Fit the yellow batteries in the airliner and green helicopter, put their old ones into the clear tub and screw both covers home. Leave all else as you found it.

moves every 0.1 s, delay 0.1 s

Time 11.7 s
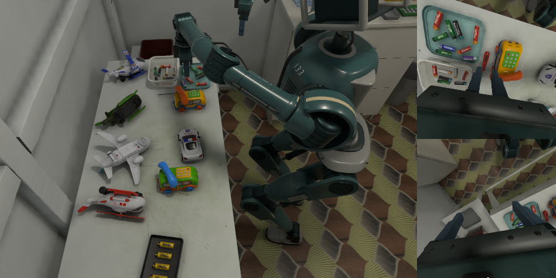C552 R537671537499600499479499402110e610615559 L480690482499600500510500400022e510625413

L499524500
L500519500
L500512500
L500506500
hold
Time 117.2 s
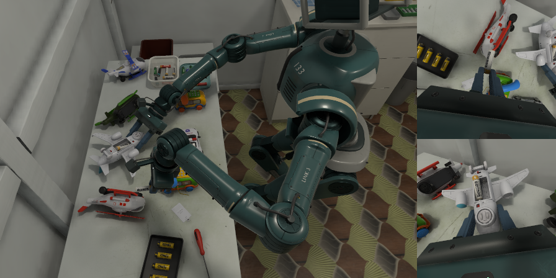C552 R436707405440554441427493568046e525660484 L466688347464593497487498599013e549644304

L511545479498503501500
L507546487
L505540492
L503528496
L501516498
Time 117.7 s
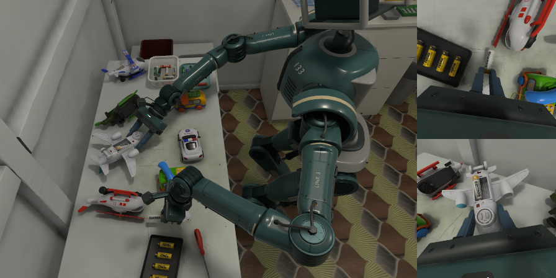C552 R436707405440554441427493568046e525660484 L471710338463593497492500600013e555646302

L500507500
hold
hold
hold
hold
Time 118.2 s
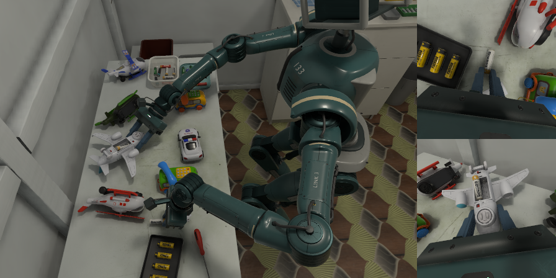C552 R436707405440554441427493568046e525660484 L471713338462593497492500600013e555646302

L500501500500501500500
L500502500
L500504500
L500505500
L500505500
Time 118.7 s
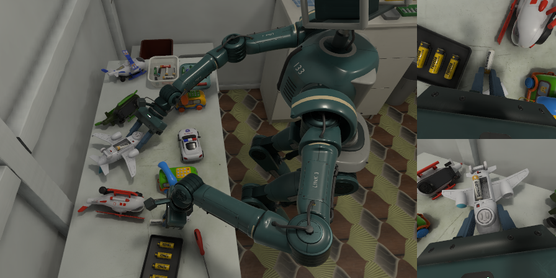C552 R436707405440554441427493568046e525660484 L471714338462593497493500600013e554646302

L501504500
L500500500
hold
hold
hold
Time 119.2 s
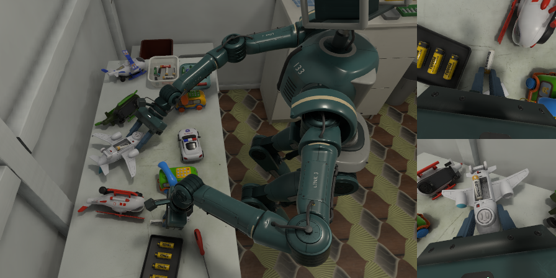C552 R436707405440554441427493568046e525660484 L471715338462593497493500600013e554646302

hold
hold
L500500500500500500514
L500500500500500500508
hold
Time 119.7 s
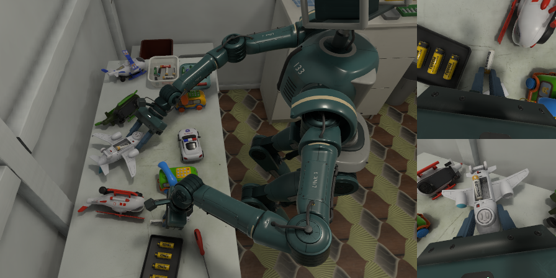C552 R436707405440554441427493568046e525660484 L471715338462593497493500600019e554646302

hold
hold
hold
L500496500
L500490500500500500503
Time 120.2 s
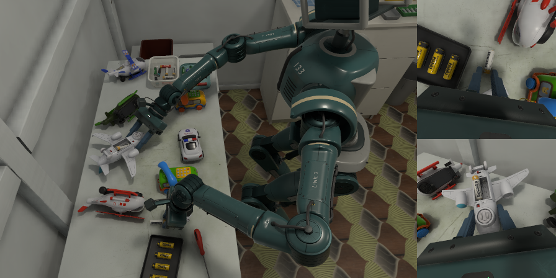C552 R436707405440554441427493568046e525660484 L471715338462593497493500600021e554646302

L500479500
L500468501
L498458503
L495453506
L488458516501497499500
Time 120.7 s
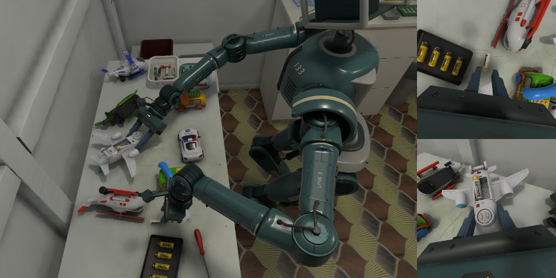C552 R436707405440554441427493568046e525660484 L470701339462593497493500600024e556645301

L480468526503493498500
L473481536504488497500
L468492543505484495500
Re500501500 L466498547505481495500e445496536
L466500547505479495500
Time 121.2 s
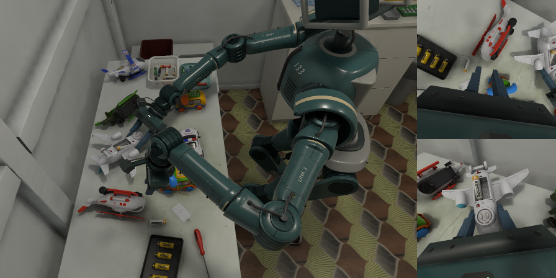C552 R436707405440554441427493568046e525660484 L456686357469595497472494596024e529644315

L466500547505479495500
L466501547505480495500
L466502546504480496500
L467504545503481497500
L471509539502486498500
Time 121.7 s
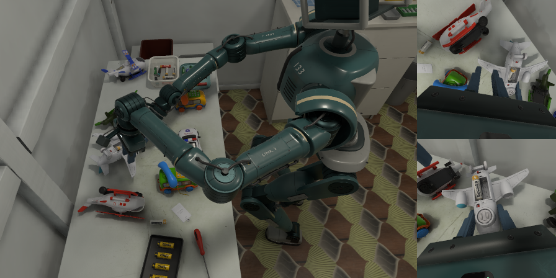C552 R436707405440554441427493568046e525660484 L437686383480598495437491577024e506643343

L476513531501491498500
L484513519501495499500
L492511509
L497507502
hold
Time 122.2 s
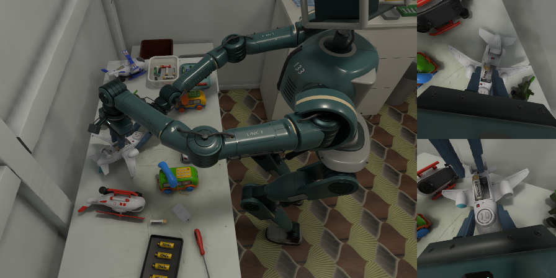C552 R436707405440554441427493568046e525660484 L428691395484599494427492568024e500644358

hold
hold
hold
L499501499
L499503499
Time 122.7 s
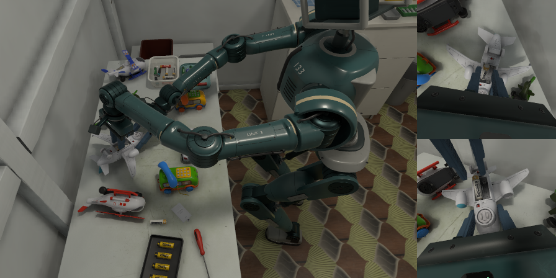C552 R436707405440554441427493568046e525660484 L428692395483598494427492568024e500645358

L499506500
L498508500
L498508499
L499507499
L499504499
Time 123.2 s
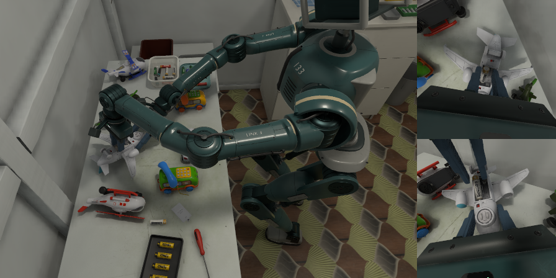C552 R436707405440554441427493568046e525660484 L427695395484598494427492568024e500646358

L499502500500500501500
hold
hold
hold
L500499500500500500496
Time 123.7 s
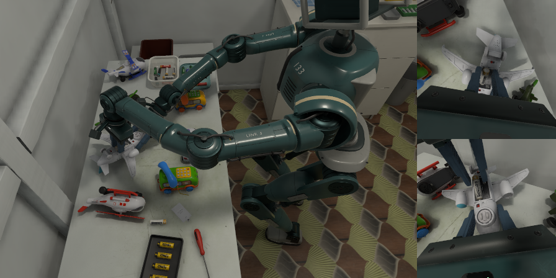C552 R436707405440554441427493568046e525660484 L427697395483598494427491568024e500647358

hold
L500500500500500500496
L500500500500500500496
L500500500500500500496
L500500500500500500496
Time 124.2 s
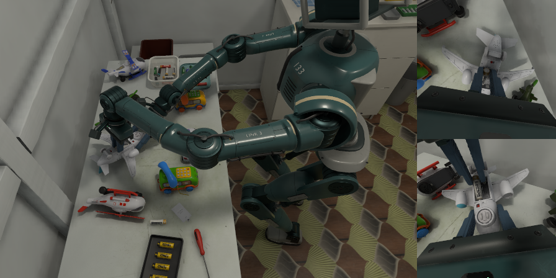C552 R436707405440554441427493568046e525660484 L427697395483598494427491568016e500647358

L500500500500500500496
hold
L500500500500500500496
hold
hold
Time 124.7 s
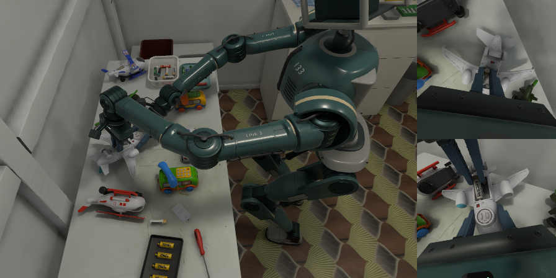C552 R436707405440554441427493568046e525660484 L427697395483598494427491568013e500647358

hold
L501496501
L502491501
L505484500
L509479498500500499500
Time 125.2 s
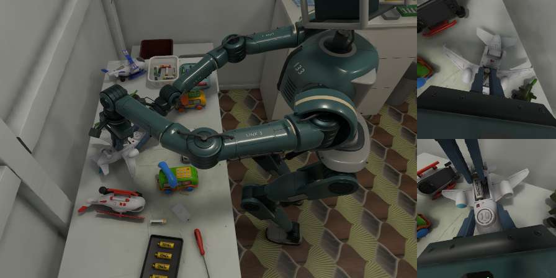C552 R436707405440554441427493568046e525660484 L428694395483598494427491568013e501645357

L518480491500503497500
L529484482500506495500
L541491474500510491500
L550497469500514487500
L555500466501518485500
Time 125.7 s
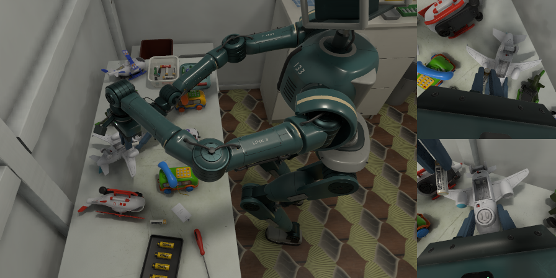C552 R436707405440554441427493568046e525660484 L443685386492600496436498576013e507643340

L556501465503519485500e525502459
L556500465504519484500e528501462
L555500465504519484500e530501466
L555500465505519485500
L554501466506519485500
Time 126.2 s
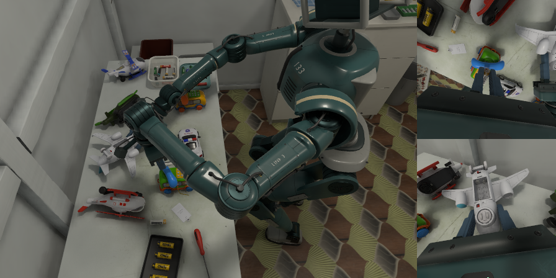C552 R436707405440554441427493568046e525660484 L471685369516599500464506593013e520644322

L550507468506517487500
L544516472506513489500
L534531479504509492500
L523544485502505496500
L514546490
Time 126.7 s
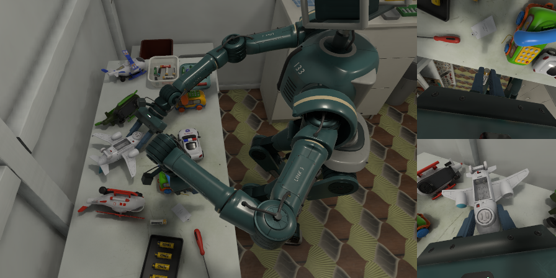C552 R436707405440554441427493568046e525660484 L497696353537593503492500600013e540647308

L509542494
L504530497
L501517499
L500507500
hold
